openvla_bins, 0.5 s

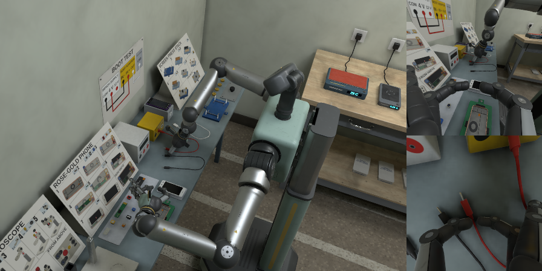R -159 78 2055, -38 53 76, 47 -60 65, 6, tips 0 -12 127, 23 97 134, 0 12 130, -23 102 130. L -197 214 1630, 11 -50 86, 99 17 -2, 16, tips 0 18 129, 23 -102 129, 0 -16 131, -23 -102 129. Base. Camera 1473, 9 -73 -68

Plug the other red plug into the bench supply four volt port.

134 112 111 128 128 128 33 128 127 127 128 129 127 128 128 128 128 129 127 128 128 128 128 128 128 32 128 128 128 128 128 128 128 128 128 128 128 128 128 128 128
